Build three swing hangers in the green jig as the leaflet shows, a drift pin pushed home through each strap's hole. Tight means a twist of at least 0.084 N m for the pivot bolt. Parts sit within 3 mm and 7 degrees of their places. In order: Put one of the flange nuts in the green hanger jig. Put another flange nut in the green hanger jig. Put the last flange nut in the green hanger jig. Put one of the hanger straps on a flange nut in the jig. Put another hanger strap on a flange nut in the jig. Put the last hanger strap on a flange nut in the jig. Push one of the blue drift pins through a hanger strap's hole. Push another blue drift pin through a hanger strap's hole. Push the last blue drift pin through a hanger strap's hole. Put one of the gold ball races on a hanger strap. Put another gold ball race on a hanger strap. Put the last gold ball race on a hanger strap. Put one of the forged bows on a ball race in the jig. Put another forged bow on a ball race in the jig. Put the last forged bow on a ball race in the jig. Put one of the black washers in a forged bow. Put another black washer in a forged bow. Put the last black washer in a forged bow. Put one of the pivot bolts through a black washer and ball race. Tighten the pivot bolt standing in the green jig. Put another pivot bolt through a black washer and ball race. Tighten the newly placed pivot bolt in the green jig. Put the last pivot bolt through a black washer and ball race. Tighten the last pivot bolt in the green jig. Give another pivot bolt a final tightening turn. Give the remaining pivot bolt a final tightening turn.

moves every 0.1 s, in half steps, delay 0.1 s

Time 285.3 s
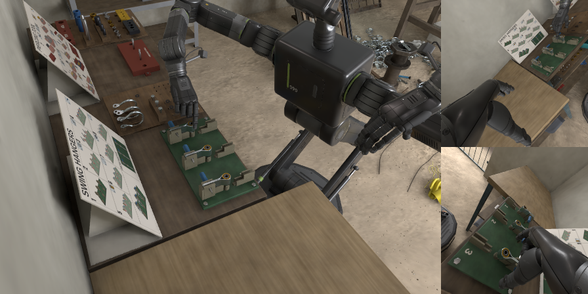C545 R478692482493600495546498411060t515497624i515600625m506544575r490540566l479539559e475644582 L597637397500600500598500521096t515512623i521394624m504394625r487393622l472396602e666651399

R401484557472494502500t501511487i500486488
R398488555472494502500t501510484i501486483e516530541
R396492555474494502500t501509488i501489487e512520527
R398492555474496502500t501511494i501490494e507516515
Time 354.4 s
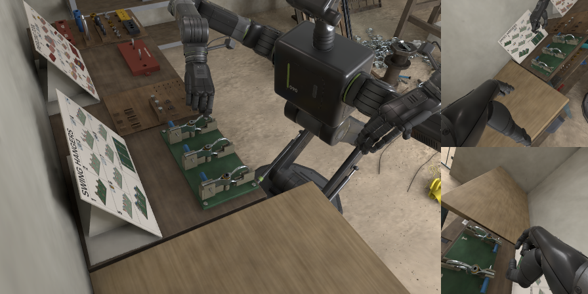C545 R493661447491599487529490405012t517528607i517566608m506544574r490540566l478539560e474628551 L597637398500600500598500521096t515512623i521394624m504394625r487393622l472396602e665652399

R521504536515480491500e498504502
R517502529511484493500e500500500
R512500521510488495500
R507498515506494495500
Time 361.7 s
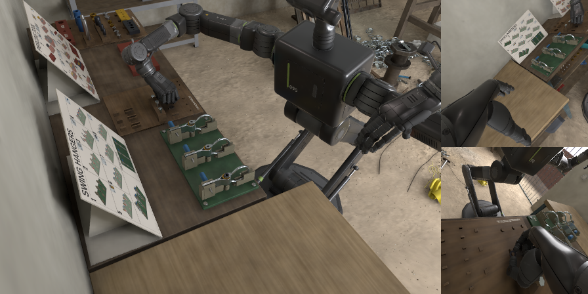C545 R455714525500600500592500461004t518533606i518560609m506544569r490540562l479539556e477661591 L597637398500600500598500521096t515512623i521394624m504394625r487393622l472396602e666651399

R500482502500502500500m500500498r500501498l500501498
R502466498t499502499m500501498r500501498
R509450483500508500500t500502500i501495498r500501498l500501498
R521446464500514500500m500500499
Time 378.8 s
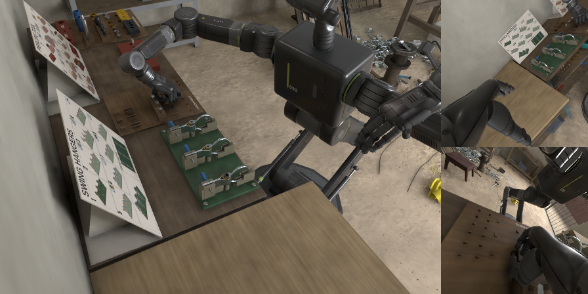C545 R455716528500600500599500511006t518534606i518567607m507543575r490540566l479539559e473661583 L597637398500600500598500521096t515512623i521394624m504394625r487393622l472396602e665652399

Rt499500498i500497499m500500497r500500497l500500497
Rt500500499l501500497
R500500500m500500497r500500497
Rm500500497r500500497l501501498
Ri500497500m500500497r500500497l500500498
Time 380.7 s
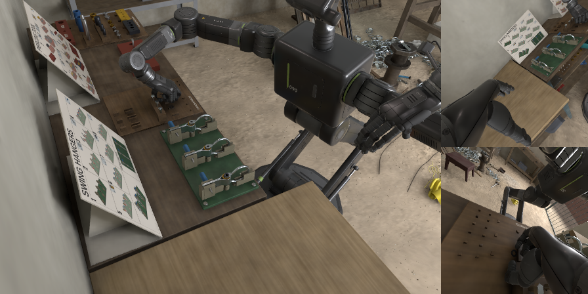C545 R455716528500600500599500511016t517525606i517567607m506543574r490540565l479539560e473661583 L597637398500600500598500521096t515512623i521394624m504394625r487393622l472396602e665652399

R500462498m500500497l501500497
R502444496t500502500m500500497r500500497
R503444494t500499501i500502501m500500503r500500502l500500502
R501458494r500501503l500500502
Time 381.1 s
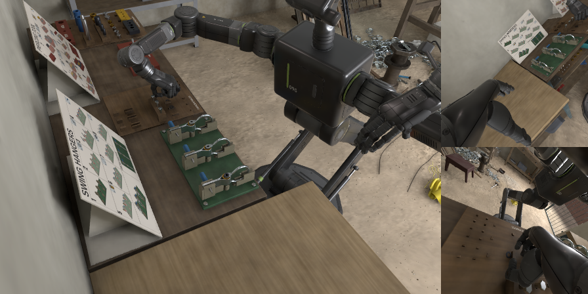C545 R455709527500600500599500511011t518528606i518564606m506543570r490540562l479539557e473660583 L597637398500600500598500521096t515512623i521394624m504394625r487393622l472396602e665652399

R500480498
Rr500500502l500500501
R502498502
hold
hold
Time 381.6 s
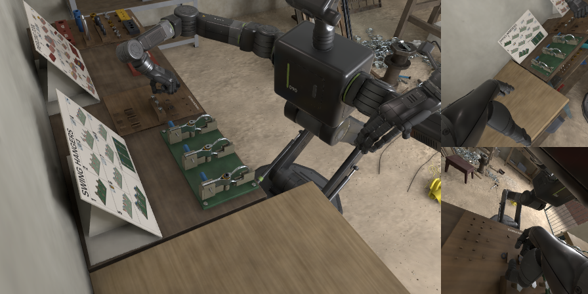C545 R455705527500600500599500511014t517527606i518567608m506543574r491540566l479539559e473658582 L597637398500600500598500521096t515512623i521394624m504394625r487393622l472396602e665652399

hold
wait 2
R502518504e500498502
R503538506
R503544508
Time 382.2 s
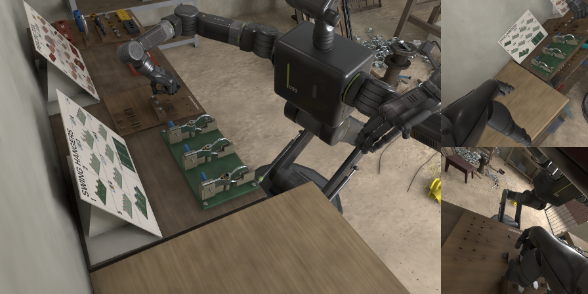C545 R455708527500600500599500511014t517527606i518567608m506543574r491540566l479539560e473658582 L597637398500600500598500521096t515512623i521394624m504394625r487393622l472396602e665652399

R503536506
R502530504
R502524502t499500500
R502514500
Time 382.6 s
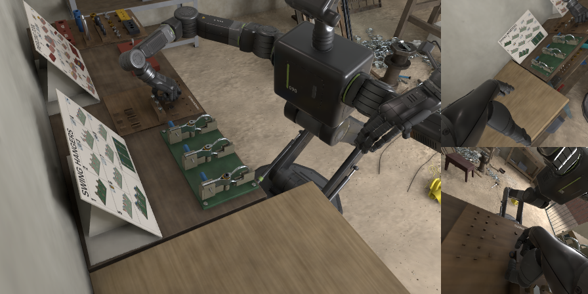C545 R455715528500600500599500511014t518527606i518567608m506543574r491540566l479539560e473660583 L597637398500600500598500521096t515512623i521394624m504394625r487393622l472396602e665652398

hold
hold
Rt499505500i500496501
hold
Rt500505500i500496501
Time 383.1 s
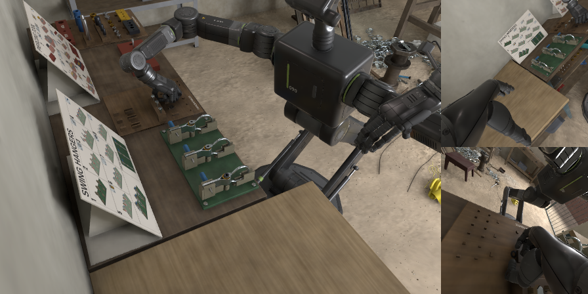C545 R455716528500600500599500511013t518527606i518567607m506543574r491540566l479539560e473661583 L597637398500600500598500521096t515512623i521394624m504394625r487393622l472396602e665652398

Ri500495500
hold
Rt499502500i500501500
Rt499502500i500501500
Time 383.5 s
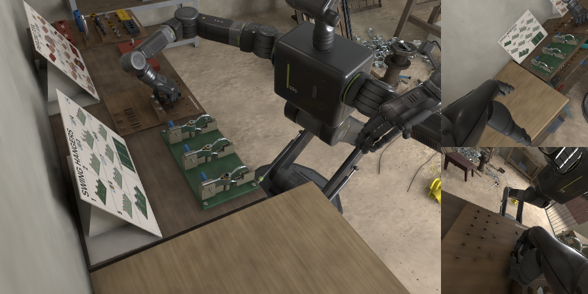C545 R456716528500600500599500511006t519532606i518563608m506543574r491540566l479539560e473661583 L597637398500600500598500521096t515512623i521394624m504394625r487393622l472396602e665652398

Rt499502500
Rt499502500
Rt499502500
Rt499502500
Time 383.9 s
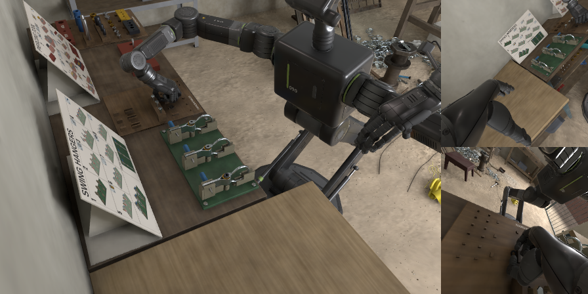C545 R456716528500600500599500511004t518535607i518564607m506543574r491540566l479539560e473661583 L597637398500600500598500521096t515512623i521394624m504394625r487393622l472396602e665652398

Rt499502500
hold
hold
Rt499501500
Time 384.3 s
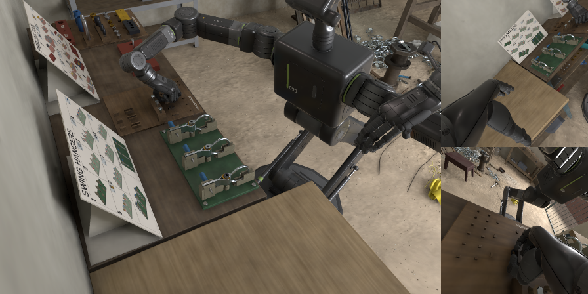C545 R455716528500600500599500511002t518537607i518564607m506543574r491540566l479539560e473661583 L597637398500600500598500521096t515512623i521394624m504394625r487393622l472396602e665652398

Rt499498499i500499500
Rt500500498i501497499m500500498r499500498l500500498
Rm500500497r500500497l501500497
Ri500497499m500500497
Rm500500497r500500497l501501497
Rm500500497r500500497
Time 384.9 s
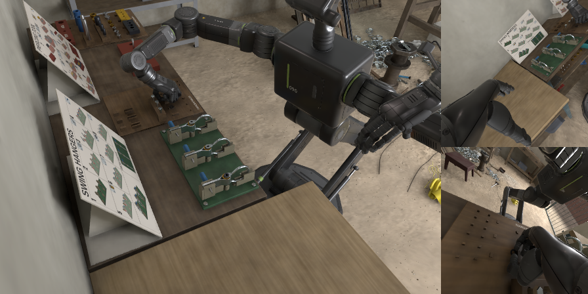C545 R456716528500600500599500511001t519537605i518563607m506543571r491540563l479539557e473661583 L597637398500600500598500521096t515512623i521394624m504394625r487393622l472396602e665652398

Rm500500497l500500498
Rm500500497r500501498l500500498
R498498498m500500497r500501498
R498484498m500501498l500501499
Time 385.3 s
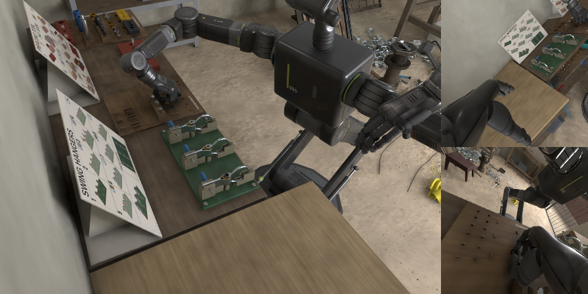C545 R456716528500600500599500511001t518537604i518563607m507544567r491540560l479540554e473661583 L597637398500600500598500521096t515512623i521394624m504394625r487393622l472396602e665652398

R500468496500504500500r499501499l500501499
R507450483500512500500r499501499
R513442469500522500500i500497499
R524446452500530500500t499501500r500501499
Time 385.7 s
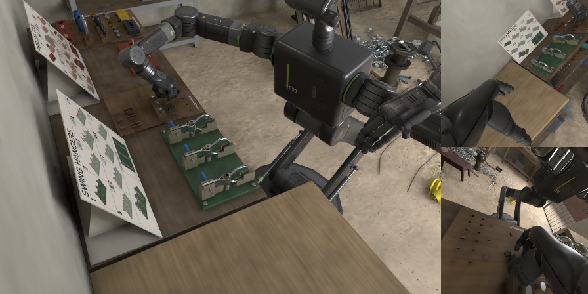C545 R456710526500600500600500506001t518537604i518561606m507544565r490541559l478541553e473660583 L597637398500600500598500521096t515512623i521394624m504394625r487393622l472396602e665652398

R533452439500536500500t499499502i500500501m500499509r500499508l500498507e497484490
R538460428500538500500t499502502i500497502e494480482
R539468422500538500500
R543474418500538500500t500503500i500495500r500500502
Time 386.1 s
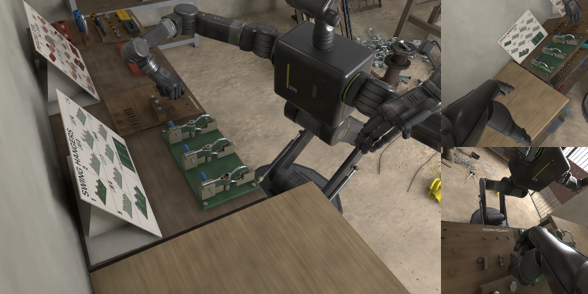C545 R463701513500600501598500481000t517538606i518559608m507543573r490540565l478539559e472656581 L597637398500600500598500521096t515512623i521394624m504394625r487393622l472396602e665652399

R541478418498538500500t500503500i501494500
R529484443498526500500t500503500l501500500
R512492477t500503500i501496500
Rt500500499i500498499
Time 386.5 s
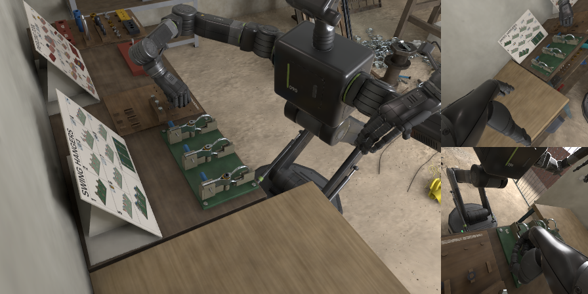C545 R470697499500600501592501461000t517541607i519553609m507543574r490540566l479539560e471655576 L597637397500600500598500521096t515512623i521394624m504394625r487393622l472396602e665652399

Rt501503498i501495497m500500498r500500498l500501498
R500496504500498500500t500502499i500497498l500500498
R495488514500490500500t500498500i499502499
R488482529500480500500t500491500i499511500m500500501r500500501l500500501
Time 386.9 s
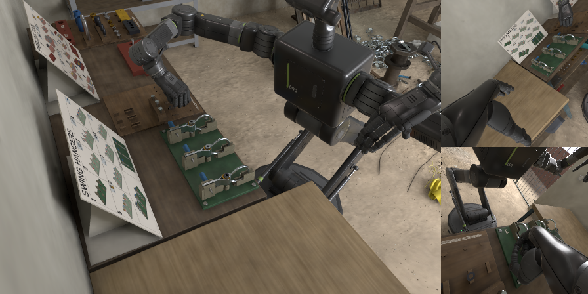C545 R469697499500600501592500462000t517541606i519552608m507543573r490540565l479539558e471655576 L597637398500600500598500521096t515512623i521394624m504394625r487393622l472396602e665652399

R478484552500470500500t500487500i498515500
R472492569500464500500t500488501
R469504579500462500500
R467516581500462500500t500497500
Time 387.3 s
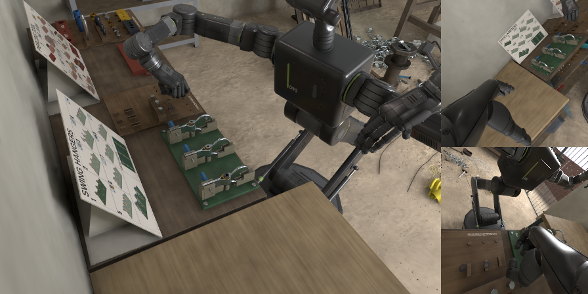C545 R465695510500600500598500482012t517528607i517567608m507543574r490540566l478539559e472655578 L597637398500600500598500521096t515512623i521394624m504394625r487393622l472396602e665652399

R467532579500462500500e508508523
R470542573500466500500e508508521
R479544554502476500500
R487536535502486500500
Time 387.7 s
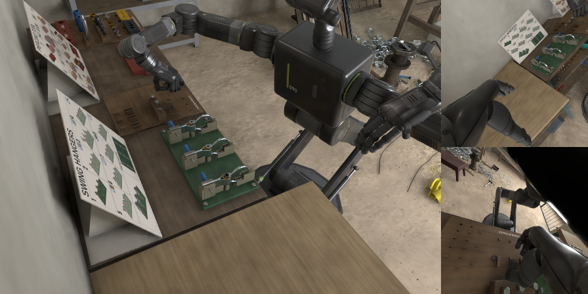C545 R458701525500600499600500507014t517526606i517567608m507543574r490540566l478539559e473657583 L597637398500600500598500521096t515512623i521394624m504394625r487393622l472396602e665652399

R495520514500492500500
R498506504
hold
hold
hold
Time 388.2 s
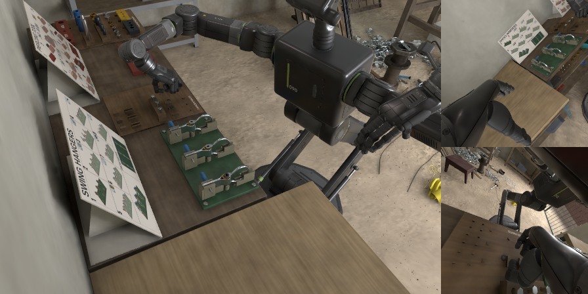C545 R457705528500600500599500512014t517526606i517567608m507543574r490540566l478539559e474659584 L597637398500600500598500521096t515512623i521394624m504394625r487393622l472396602e665652399

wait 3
R500518502
R500536504
R499542506
R498536504
